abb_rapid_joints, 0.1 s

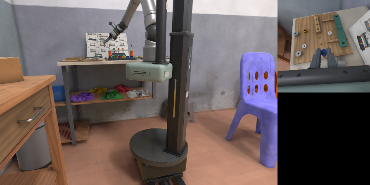R joints 45 28 17 101 58 47 71, 615 -167 958, 62 47 -63, 61 -79 1, 14. Torso joints 421. Base. Camera -402 906 876, 51 -82 -26, -85 -52 -1
MoveAbsJ [45.1,28.3,17.1,100.6,58.0,47.2,71.2], vmax, fine, tool0;
g_MoveTo 13.8;
Set_torso [420.7];
Set_base [0.0,0.0,0.0];

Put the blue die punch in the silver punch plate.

MoveAbsJ [51.1,26.0,17.2,102.5,55.2,53.3,68.9], vmax, fine, tool0;
g_MoveTo 0.0;
Set_base [0.1,0.0,0.0];
